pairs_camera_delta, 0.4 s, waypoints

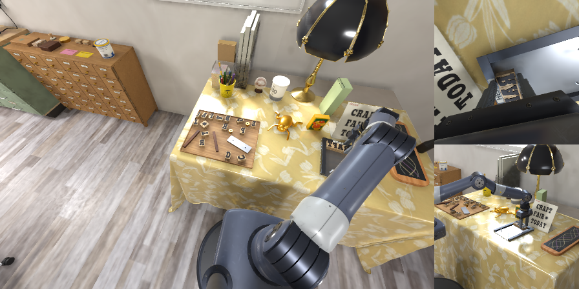R 669 17 845, 0 55 83, -37 77 -51, 46. Base. Camera 751, 0 -56 -83

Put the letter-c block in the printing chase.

position x=-7 y=-14 z=-23 rotation rx=+0.0 ry=-0.8 rz=-1.2 grip=+8 | base forward=+0 left=+0 turn_left=+0.0
